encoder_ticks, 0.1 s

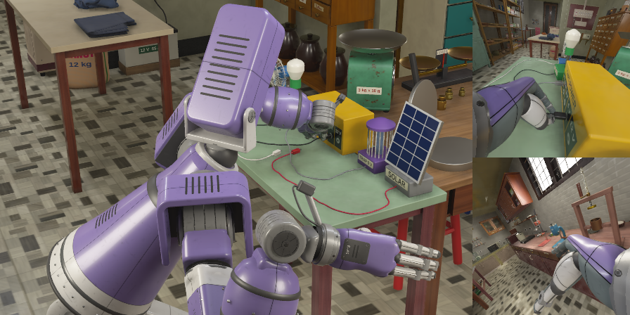R joints 40 58 62 133 79 -89 78, 423 -380 330, 64 60 -49, 73 -68 12, 96, tips 15 -12 123, 21 106 124, 4 106 125, -13 107 122. L joints 92 85 -66 87 -144 86 -25, 459 691 49, 46 43 -78, 68 -73 -1, 0, tips 9 -41 122, 16 -56 126, 7 -43 68, -10 -41 60. Torso joints 222. Base. Camera 118 -1437 1030, 3 90 -44, 100 -5 -3
2505,2705,2757,3564,2947,1036,2934,96,15,-12,123,21,106,124,4,106,125,-13,107,122,3098,3019,1295,3038,412,3025,1767,0,9,-41,122,16,-56,126,7,-43,68,-10,-41,60,222,0,0,2048

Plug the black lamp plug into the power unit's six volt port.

2505,2708,2752,3564,2944,1040,2937,96,15,-12,123,21,106,124,4,106,125,-13,107,122,3100,3004,1296,3016,406,3009,1759,0,15,-43,122,17,-46,123,7,-44,69,-10,-41,61,221,0,0,2048
